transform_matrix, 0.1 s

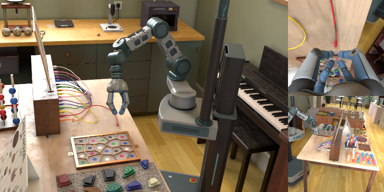R 364 226 76, -17 47 -87, -87 34 36, 23, tips 0 -21 157, 21 0 157, 0 21 157, -21 0 157. Base. Camera 37 1670 925, 12 -88 -45, -98 -17 7
matrix: -0.458 -0.872 -0.173 0.364 -0.817 0.336 0.468 0.226 -0.350 0.356 -0.866 0.076; gripper: 0.023; thumb: 0.000 -0.021 0.157; index: 0.021 0.000 0.157; middle: 0.000 0.021 0.157; ring: -0.021 0.000 0.157
base: 0.000 0.000 0.000

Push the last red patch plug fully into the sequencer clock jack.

matrix: -0.456 -0.873 -0.172 0.363 -0.817 0.335 0.469 0.229 -0.352 0.355 -0.866 0.074; thumb: 0.000 -0.022 0.157; index: 0.022 0.000 0.157
